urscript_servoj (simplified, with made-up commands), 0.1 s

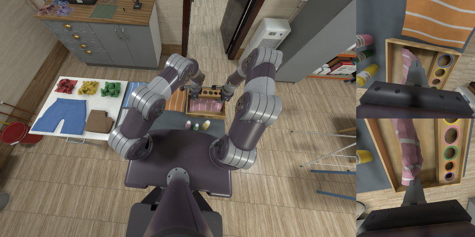R joints 11 46 27 86 0 21 79, 460 -265 945, -1 0 -100, 100 1 -1, 3. L joints -32 57 19 71 -1 34 -57, 465 -63 946, 0 1 -100, 100 0 0, 2. Torso joints 861. Base. Camera 0 3 1710, 36 4 -93, 9 -100 0
right: servoj([0.1865, 0.8006, 0.4628, 1.5081, -0.0053, 0.3744, 1.3797])
right: rq_move(248)
left: servoj([-0.5596, 0.9890, 0.3340, 1.2311, -0.0109, 0.5872, -0.9975])
left: rq_move(250)
set_torso([0.861])
set_base([0.000, 0.000, 0.0000])

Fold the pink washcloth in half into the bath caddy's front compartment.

right: servoj([0.1843, 0.8005, 0.4635, 1.5088, -0.0054, 0.3726, 1.3816])
right: rq_move(250)
left: rq_move(252)
set_base([0.000, 0.000, -0.0001])
